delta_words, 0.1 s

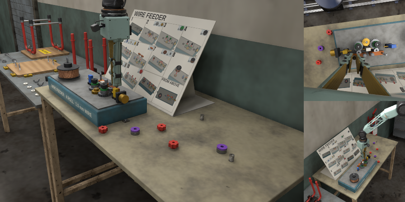R -135 355 1077, 0 100 0, -38 0 92, 14. Base. Camera 1308, 0 38 92, 100 -1 0

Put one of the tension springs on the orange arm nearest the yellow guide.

R down 8 tipaway 0 close 14
